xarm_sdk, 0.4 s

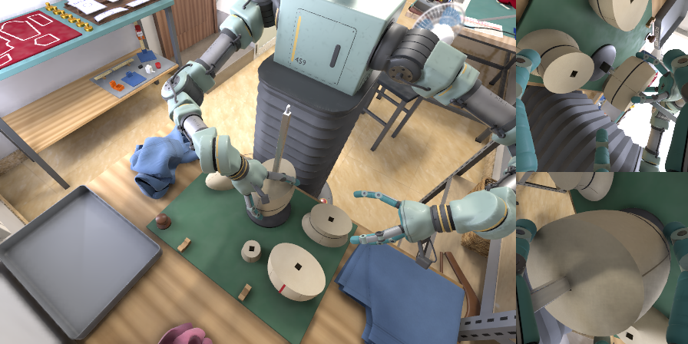R 409 74 144, -43 38 -82, 48 -67 -57, 142, tips 0 -82 147, 67 39 147, -72 42 146. L 369 331 179, 29 -71 -64, 89 -6 46, 140, tips 0 78 147, 68 -39 147, -67 -39 147. Base. Camera 758 234 767, -50 -29 -82, -57 82 6
right.set_servo_cartesian([409.0, 74.4, 144.0, -145.4, 6.3, 39.5])
right.set_gripper_position(850)
right.move_thumb(0.0, -82.1, 146.7)
right.move_index(67.0, 39.4, 147.2)
right.move_middle(-71.7, 41.6, 145.9)
left.set_servo_cartesian([368.8, 330.6, 179.1, 144.4, 37.6, 62.4])
left.set_gripper_position(837)
left.move_thumb(0.0, 77.7, 146.8)
left.move_index(67.7, -39.1, 146.6)
left.move_middle(-67.5, -39.0, 146.9)
base.move(0.0, 0.0, 0.0)

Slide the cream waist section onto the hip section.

right.set_servo_cartesian([424.3, 60.2, 168.6, -145.4, 6.4, 38.5])
right.move_thumb(0.0, -92.8, 141.0)
right.move_index(78.8, 46.0, 141.6)
right.move_middle(-79.9, 46.2, 140.8)
left.set_servo_cartesian([368.6, 330.5, 179.1, 144.4, 37.6, 62.4])
left.set_gripper_position(839)
left.move_thumb(0.0, 78.4, 146.9)
left.move_index(67.6, -39.2, 146.7)
left.move_middle(-66.9, -38.5, 146.9)
